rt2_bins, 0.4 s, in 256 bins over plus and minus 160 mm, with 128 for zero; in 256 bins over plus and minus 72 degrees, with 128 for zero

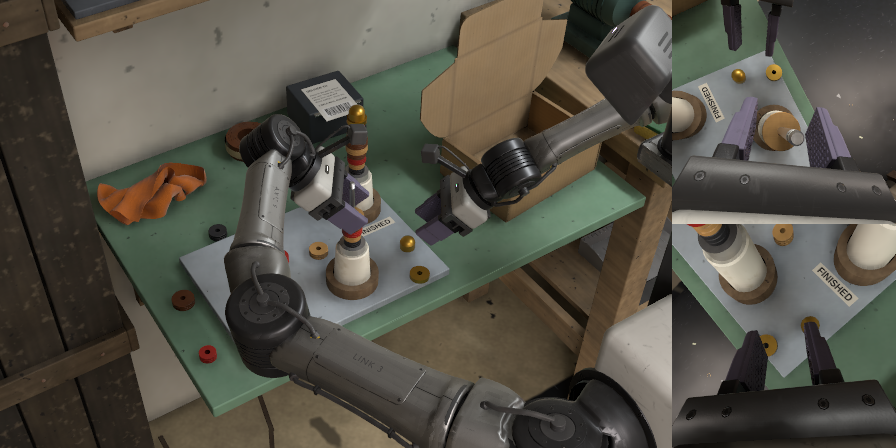R 573 5 902, 39 59 -71, 83 -56 0, 40. L 597 132 979, -40 -58 -71, -82 57 0, 51. Base. Camera -318 708 1989, 62 -37 -69, -52 -85 -1

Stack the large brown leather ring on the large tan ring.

0 128 128 128 128 128 128 147 130 131 130 128 128 131 82 128 128 128
